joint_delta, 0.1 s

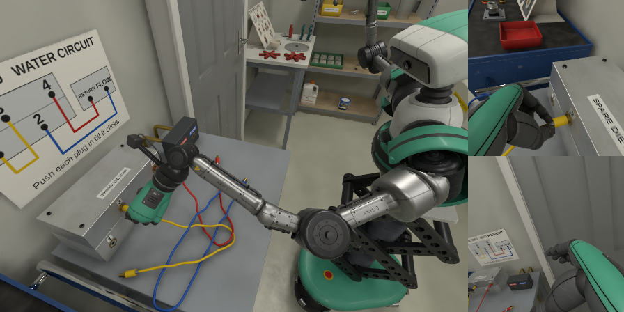R joints 96 65 -18 103 -82 84 -112, 445 -248 471, 24 82 -52, 97 -16 18, 96, tips 15 -12 123, 21 106 124, 4 106 125, -13 107 122, -28 104 102. L joints 78 48 -38 65 26 -84 110, 698 523 104, 61 -8 -79, 10 -98 17, 0, tips 14 -38 124, 16 -56 126, 6 -45 62, -10 -43 56, -22 -42 50. Torso joints 189. Base. Camera 324 718 603, 31 -66 -68, -91 -41 -1

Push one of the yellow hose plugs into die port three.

R499500500500500500499500 L503495499493498503499500t503484493i504517491m500500503r500501502l501501502 B500500500
